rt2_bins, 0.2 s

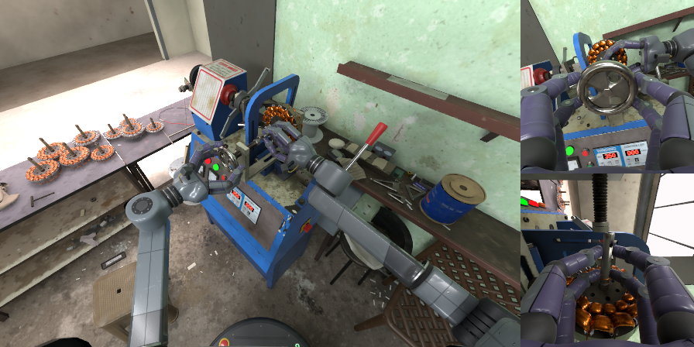R 723 -24 207, 71 70 6, -6 -2 100, 10, tips 23 -14 175, 22 15 175, -22 10 175, -22 -19 176. L 601 106 196, 71 -71 0, -68 -68 -28, 81, tips 22 51 176, 22 -50 176, -22 -47 176, -22 48 176. Camera 130 1 684, 65 1 -76, 2 -100 0

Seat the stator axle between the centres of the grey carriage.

0 128 128 125 123 122 129 255 128 128 128 128 128 128 128 128 128 129 129 128 128 128 128 128 128 128 143 128 128 128 128 128 128 128 128 128 128 128 128
